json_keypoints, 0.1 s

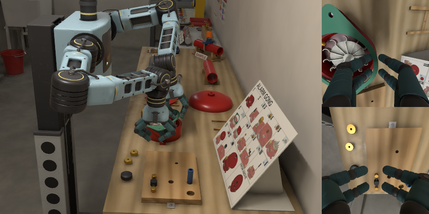R 316 -297 120, 0 0 -100, 100 0 0, 24, tips 19 -20 109, 19 20 109, -19 20 109, -19 -20 109. L 401 -30 95, 28 0 -96, 96 -6 28, 12, tips 19 14 131, 19 -15 131, -19 -15 131, -19 15 131. Base. Camera 335 -1371 733, 0 91 -41, 100 2 4
{"right": {"points": [316.0, -297.2, 240.4, 293.8, -297.3, 120.4, 338.0, -297.3, 120.4], "thumb": [18.6, -20.1, 108.7], "index": [18.6, 20.3, 108.9], "middle": [-18.6, 19.6, 108.8], "ring": [-18.6, -19.6, 108.7]}, "left": {"points": [367.5, -30.6, 210.3, 416.7, -31.2, 99.7, 385.9, -29.1, 90.6], "thumb": [18.6, 13.7, 131.3], "index": [18.6, -14.7, 130.9], "middle": [-18.6, -14.5, 131.0], "ring": [-18.6, 14.6, 131.1]}, "base": [0.0, 0.0, 0.000]}

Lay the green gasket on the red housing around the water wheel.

{"right": {"points": [315.8, -297.1, 240.4, 293.7, -297.2, 120.4, 337.8, -297.3, 120.4], "thumb": [18.6, -20.5, 108.5], "index": [18.6, 20.2, 108.8], "middle": [-18.6, 19.6, 108.6], "ring": [-18.6, -19.1, 108.4]}, "left": {"points": [367.5, -30.6, 210.4, 410.9, -30.8, 98.1, 391.8, -29.5, 92.4], "thumb": [18.6, 8.7, 131.3], "index": [18.6, -9.7, 130.9], "middle": [-18.6, -9.5, 131.0], "ring": [-18.6, 9.6, 131.1]}, "base": [-0.2, -0.2, 0.000]}
